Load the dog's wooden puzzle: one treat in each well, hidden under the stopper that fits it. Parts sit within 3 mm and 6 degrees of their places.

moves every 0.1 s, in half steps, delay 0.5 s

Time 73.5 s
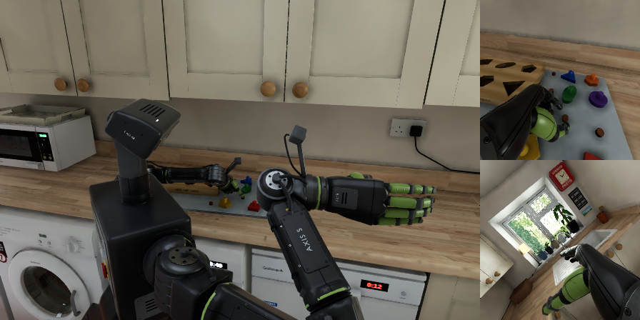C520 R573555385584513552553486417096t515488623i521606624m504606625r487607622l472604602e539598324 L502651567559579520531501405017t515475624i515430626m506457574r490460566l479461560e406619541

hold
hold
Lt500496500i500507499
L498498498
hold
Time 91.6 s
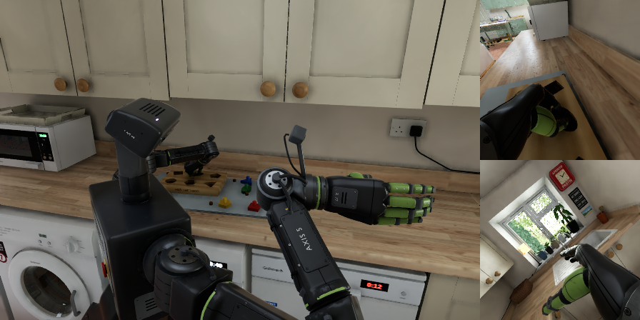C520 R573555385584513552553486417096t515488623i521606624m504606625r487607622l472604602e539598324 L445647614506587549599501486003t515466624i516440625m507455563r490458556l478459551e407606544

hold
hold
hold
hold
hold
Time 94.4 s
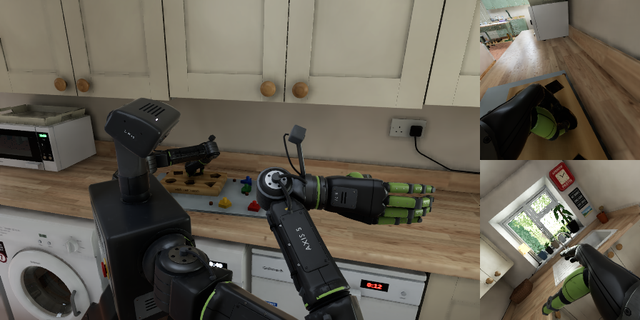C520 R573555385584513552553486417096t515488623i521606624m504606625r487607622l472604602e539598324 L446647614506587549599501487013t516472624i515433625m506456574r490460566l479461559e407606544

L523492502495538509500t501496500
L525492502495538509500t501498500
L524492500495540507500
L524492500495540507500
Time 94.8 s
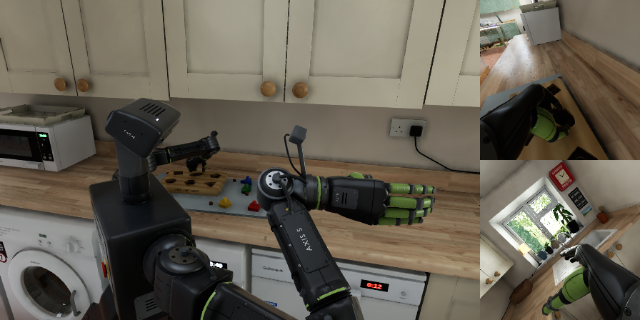C520 R573555385584513552553486417096t515488623i521606624m504606625r487607622l472604602e539598324 L450641613510588547597503474020t513479625i515431625m506456574r490460566l478461559e407605544

L524494500495538509500
L527494502497538509500
L527494502497538507500
L526496500495538507500
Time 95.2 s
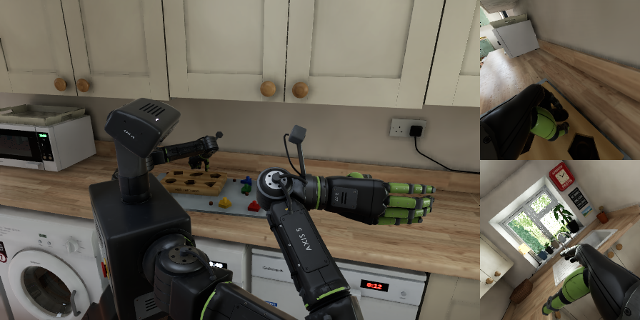C520 R573555385584513552553486417096t515488623i521606624m504606625r487607622l472604602e539598324 L455640614516591539585508448015t515474624i515432625m506456574r490460566l478461559e404604543

L526496500495538509500
L527496502495538509500e498490500
L527498502495538507500
L527496502495538507500
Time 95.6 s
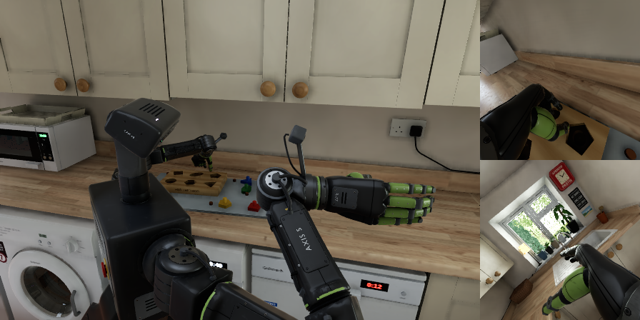C520 R573555385584513552553486417096t515488623i521606624m504606625r487607622l472604602e539598324 L461639614520593531566511425015t515474624i515432625m506456574r490460566l478461559e402603543

L526498500495540509500
L528498499495540509500
L529498501495538507500
L529498501495538507500
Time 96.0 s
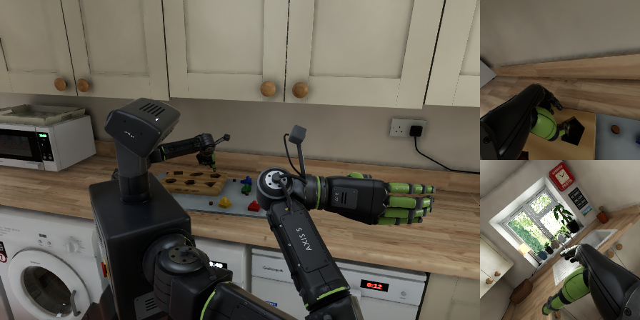C520 R573555385584513552553486417096t515488623i521606624m504606625r487607622l472604602e539598324 L467639614521596521541510410015t515474624i515432625m506456574r490460566l478461559e402602543

L526500500497538509500
L526500500497538509500
L526500500495538509500
L528500499495538507500
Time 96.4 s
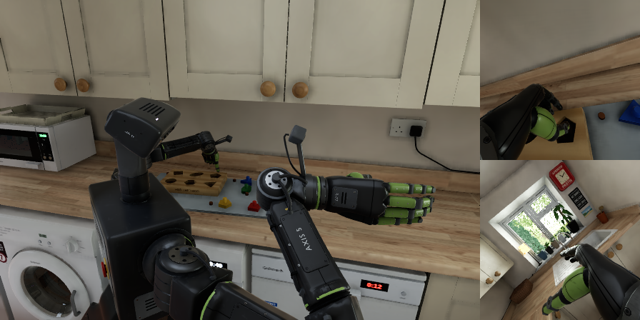C520 R573555385584513552553486417096t515488623i521606624m504606625r487607622l472604602e539597324 L473640615519598511513508401015t515474624i515432625m506456574r490460566l478461559e403602543

L526500500497536507500
L520498499497530507500
L512498498499520504500
hold
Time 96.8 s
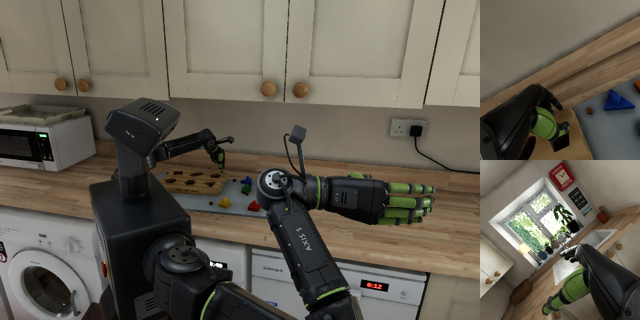C520 R573555385584513552553486417096t515488623i521606624m504606625r487607622l472604602e539597324 L479640615515599502484505401015t515474624i515432625m506456574r490460566l478461559e406602544

L500498498
hold
hold
hold
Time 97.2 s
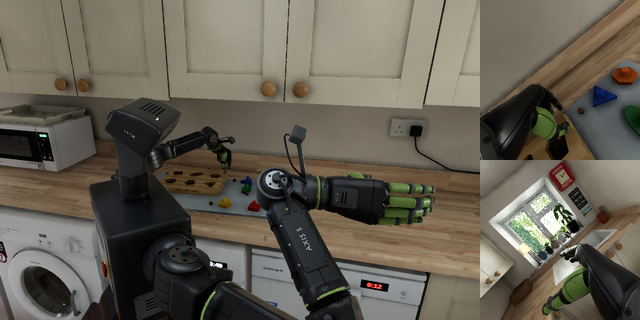C520 R573555385584513552553486417096t515488623i521606624m504606625r487607622l472604602e539597324 L484641615509599496461500408015t515474624i515432625m506456574r490460566l478461559e413602545

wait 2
L512516498t500501500
L526536498
L532546497500500502500
L530544495502498502500
L523536494e518510499
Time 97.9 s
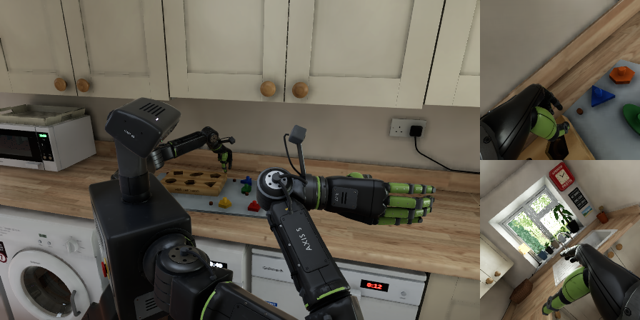C520 R573555385584513552553486417096t515488623i521606624m504606625r487607622l472604602e539597324 L485641615509600496459500409015t515474624i515432625m506456574r490460566l478461559e414603545

L515526493e512504500
L505512495
hold
L500498498
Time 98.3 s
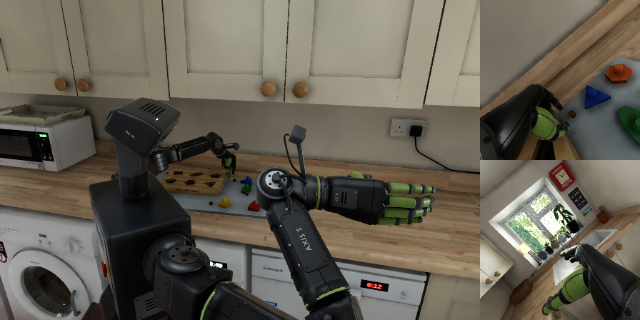C520 R573555385584513552553486417096t515488623i521606624m504606625r487607622l472604602e539597324 L490649615508600496459500409016t515475624i515432625m506456574r490460566l478461559e418605545

hold
hold
hold
hold
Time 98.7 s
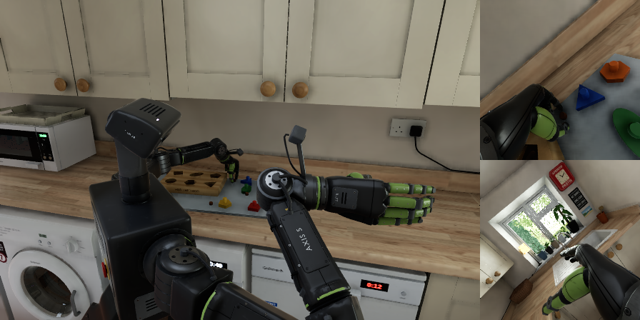C520 R573555385584513552553486417096t515488623i521606624m504606625r487607622l472604602e539598324 L493654614509600497460501408016t515475624i515432625m506456574r490460566l478461559e421606544

Lt500495500i500505500
hold
L498498498t500495500i500506500
Lt500496500i500506500
L500498498t500496500i501506500
Lt500496500i501506500
Lt500499499i500503499
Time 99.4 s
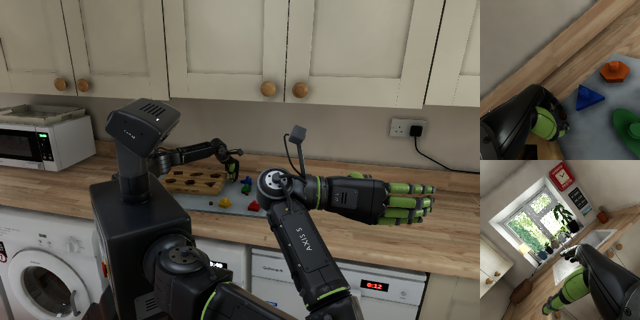C520 R573555385584513552553486417096t515488623i521606624m504606625r487607622l472604602e539598324 L493654614509600497460501408015t515474624i515432626m506456574r490460566l478461559e421607544

L498494498t501495498i501506498m500500499r500500499l501500499
L495478497t501490497i501510496m500500497r500500497l501500497
L491456495500502500500t501488496i502511496
L473436494500504500500t501488497m500500497r500500497l501500497
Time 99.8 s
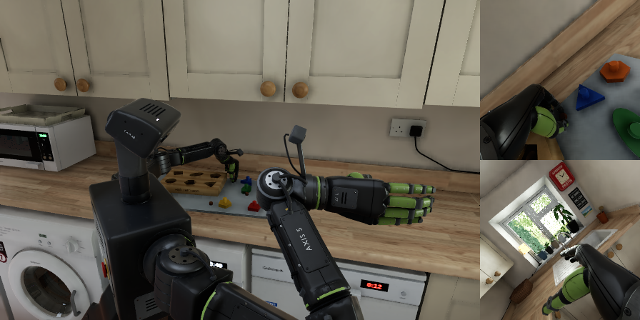C520 R573555385584513552553486417096t515488623i521606624m504606625r487607622l472604602e539598324 L493654614509600497460501408005t515469624i515440626m506456574r490460566l478461559e421607544

L450428492500506500500m500500497r500500497l501499497
L425446488500508500500m500500497r500500497
L412474484500508500500m500500497r500500497l500500498
L418494485500506500500m500500497r500500497l500500498
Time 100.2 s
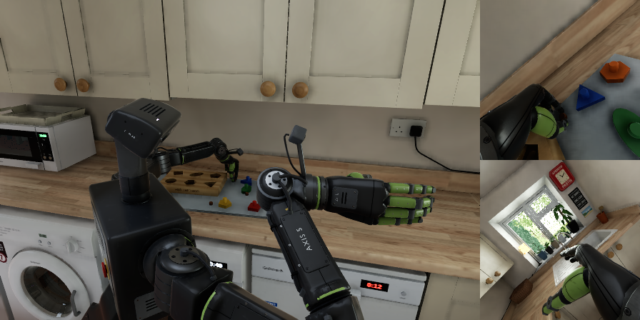C520 R573555385584513552553486417096t515488623i521606624m504606625r487607622l472604602e539598324 L493653614508600497460501408004t515468624i516442625m506456573r490460565l479461558e420606545

L437502488498504500500
L466504493498504500500m500500497r500499498l500499498
L489500496
Lm500500497
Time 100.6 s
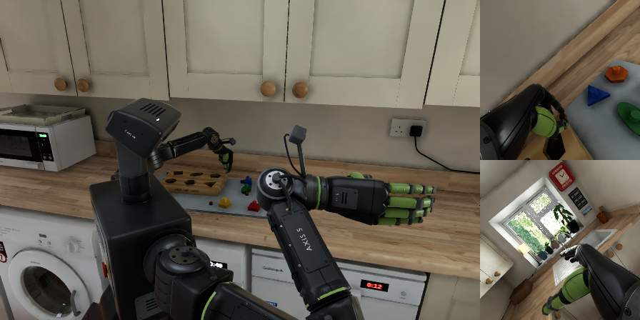C520 R573555385584513552553486417096t515488623i521606624m504606625r487607622l472604602e539598324 L483640613508600497456501410003t515467624i516442625m506456569r490460561l479460555e410602544

Lm500499498r499499499l500499499
hold
hold
Lr500499499l500499500
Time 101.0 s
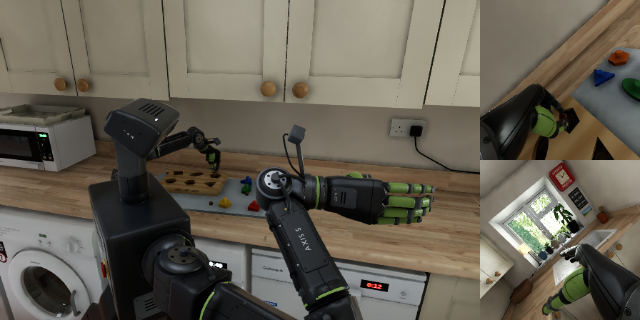C520 R573555385584513552553486417096t515488623i521606624m504606625r487607622l472604602e539598324 L470640611508600497453501412003t515467624i516442625m506456566r491460558l479460552e397601542

hold
hold
L500512500r500498499
L500526500
L500528500
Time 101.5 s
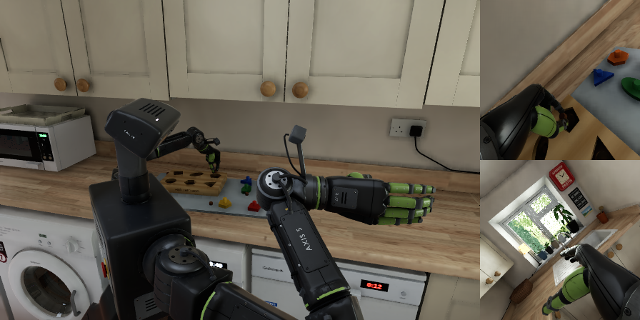C520 R573555385584513552553486417096t515488623i521606624m504606625r487607622l472604602e539598324 L470640610508600496453500412004t515467624i516442625m507455563r490458556l478458551e397601542

L500522500
L500512498
hold
hold
hold
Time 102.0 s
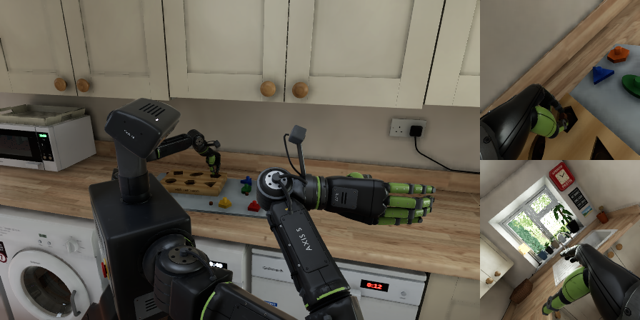C520 R573555385584513552553486417096t515488623i521606624m504606625r487607622l472604602e539598324 L470644611508600496453500412004t515467624i516442625m507455563r490457556l478458551e397602542

hold
hold
hold
Lt501494498i501505498
L500494498t500501500i500501500
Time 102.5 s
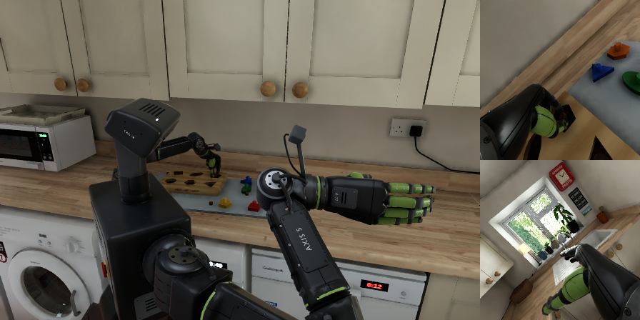C520 R573555385584513552553486417096t515488623i521606624m504606625r487607622l472604602e539598324 L470647611508600496453500412004t515467624i516442625m507455563r490457556l478458551e397602542

Lt500502500i500498500
Lt500504500i499496500
Lt500507500i499492500m500500502r500501502l500501501
Lt500506500i499492500m500501506r500504504l501502505
Lt500503500i500495500m500501504r500501505l500501503
Li499495500m500503505r500501503l501502505
Lm500501504r500499504l500501504
Li499495501m500501504
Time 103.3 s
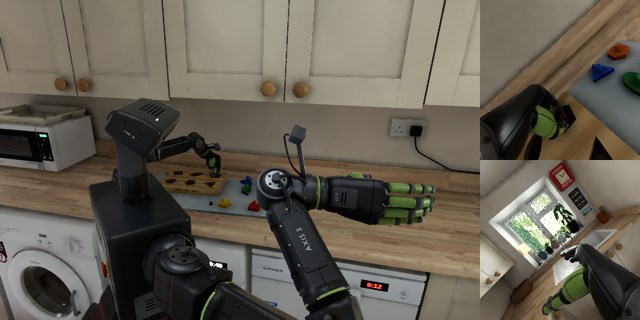C520 R573555385584513552553486417096t515488623i521606624m504606625r487607622l472604602e539598324 L470646611508600496453500412009t515471624i516438625m507455563r490457556l478458551e397602542

Lt500502501r500499503
Li499495501m500500502r500500502l501500501
Li499495501l501500501
Lt500505501i499492501m500499502r500501501
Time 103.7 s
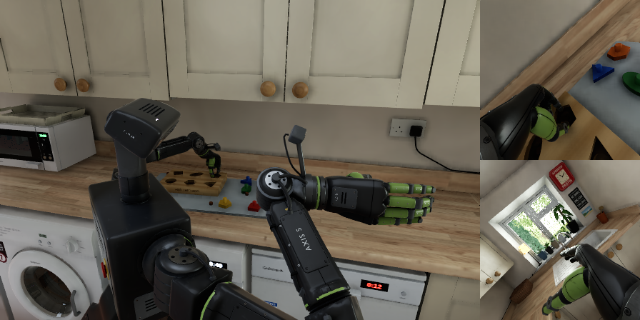C520 R573555385584513552553486417096t515488623i521606624m504606625r487607622l472604602e539598324 L470646611508600496453500412012t515473624i515435625m507457569r490459561l479460556e397602542

L500490498t501519500i500478500r500501501
L500476498t501526499i500471499
L496470490500498500500t501528498i500470498r500501501
L492470477498498498500t500509499i500493499
L484478452493496497500t499497500i500506501
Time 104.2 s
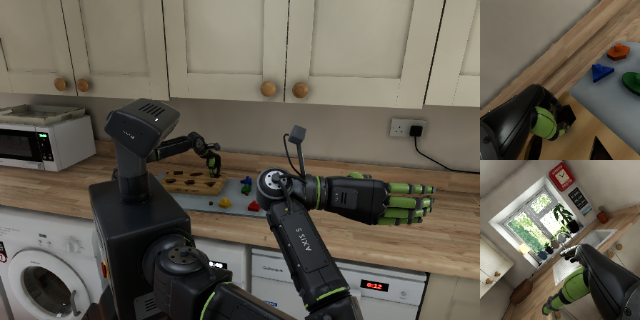C520 R573555385584513552553486417096t515488623i521606624m504606625r487607622l472604602e539598324 L470646611508600496453501412012t515473624i515434625m507458573r490459565l479461559e397602542

L476486427489492496500t499493501i500510501
L471492411485490496500i500506501
L470494404483490497500
L473496409485492496500
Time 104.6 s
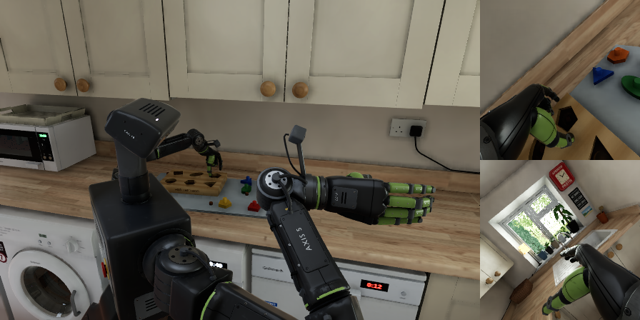C520 R573555385584513552553486417096t515488623i521606624m504606625r487607622l472604602e539598324 L470642610508600496454500411053t516499623i515405624m507457574r490460566l479461559e397602542

L475498419487492496500
L482506440489494498500
L490516463492496499500
L495524483
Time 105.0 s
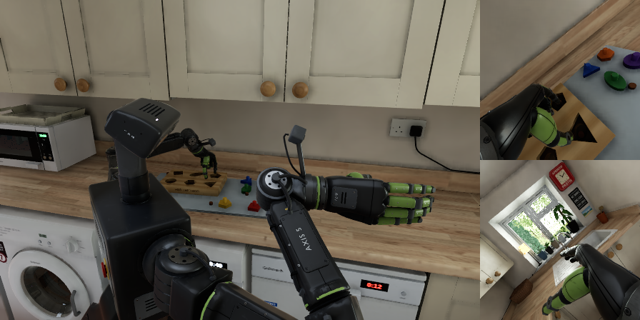C520 R573555385585513552553486417096t515488623i521606624m504606625r487607622l472604602e539598324 L465640594511599489459494409042t515493624i515414625m507457574r490460566l479461559e386599538

L499528492
L499520496
hold
hold
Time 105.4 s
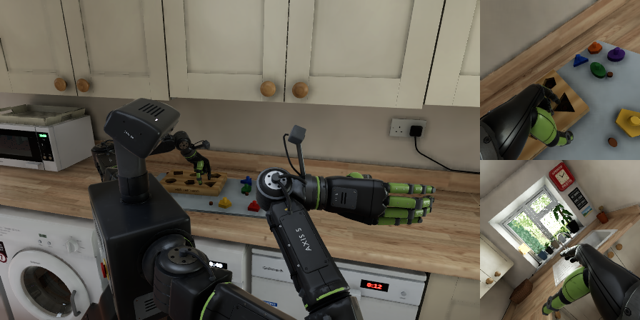C520 R573555385585513552553486417096t515488623i521606624m504606625r487607622l472604602e539598324 L461640578515597482463488408042t515492624i515414625m507457574r490460566l479461559e376595533

hold
hold
hold
hold
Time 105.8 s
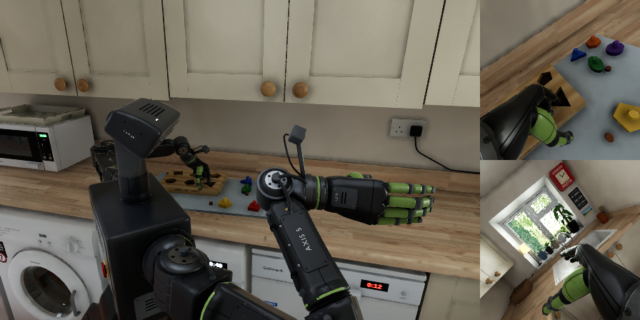C520 R573555385584513552553486417096t515488623i521606624m504606625r487607622l472604602e539598324 L461645577515597480464487408042t515492624i515414625m507457574r490460566l479461559e375595532

hold
hold
L500498500
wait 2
L504504499
L506508501
L504510501
L502510500
L500508498
L500504498
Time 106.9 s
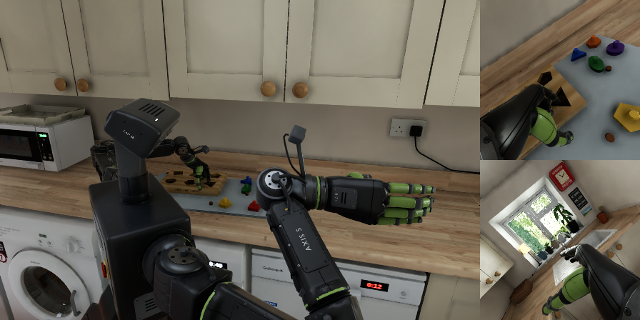C520 R573555385584513552553486417096t515488623i521606624m504606625r487607622l472604602e539598324 L461645577515597480464487408042t515492624i515414625m507457574r490460566l479461559e375595532

hold
hold
L500502498
hold
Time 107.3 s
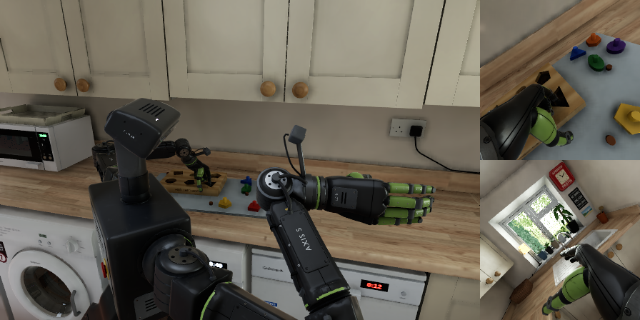C520 R573555385584513552553486417096t515488623i521606624m504606625r487607622l472604602e539598324 L461648577515597480464487408042t515492624i515414625m507457574r490460566l479461559e376595533

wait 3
L500502500
L502502502
L504502501
L504502501
L504502501
L505502503
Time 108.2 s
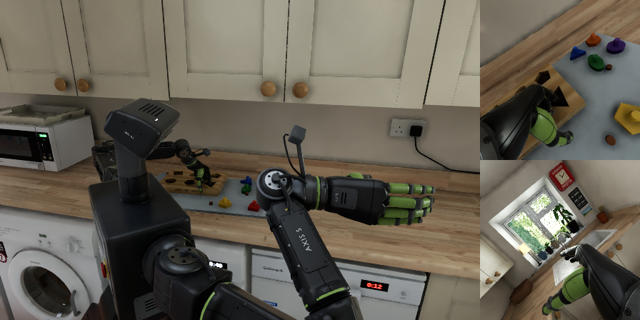C520 R573555385584513552553486417096t515488623i521606624m504606625r487607622l472604602e539598324 L461648577515597481464487408042t515492624i515414625m507457574r490460566l479461559e376595532

L504500501
Li500497500
hold
hold
